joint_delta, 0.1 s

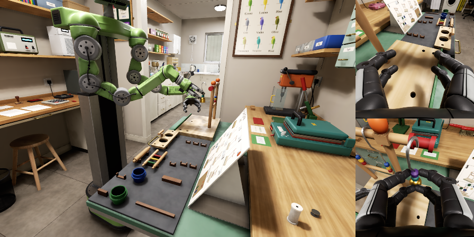R joints -45 -4 53 75 5 -81 131, 568 181 272, 77 34 -53, 41 -91 0, 12, tips 18 -14 146, 18 14 146, -18 7 143, -18 -5 143. L joints 46 -17 70 36 116 -135 39, 474 292 139, 43 -81 -40, -89 -45 -4, 75, tips 19 46 146, 18 -45 146, -18 -45 146, -18 45 147. Torso joints 674. Base. Camera 880 -791 462, -41 85 -33, 90 44 3

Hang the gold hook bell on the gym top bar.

R498507503494497492508488t500511496i500486494m500494497r500506496 L500500500500500500500501t500500500i500500500m500500500r500500500
